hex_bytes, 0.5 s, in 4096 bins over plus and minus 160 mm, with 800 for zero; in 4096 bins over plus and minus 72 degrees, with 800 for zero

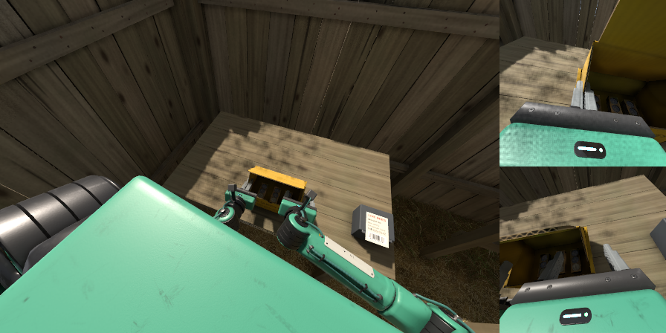R 183 629 323, 31 56 77, 92 0 -38, 80. L 1 662 416, 36 26 90, 93 -1 -37, 2. Base. Camera 1567, 0 80 60, 100 0 0

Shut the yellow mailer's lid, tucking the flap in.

9FE7E046D8516ED5E4459800800800800800800FFF800800800
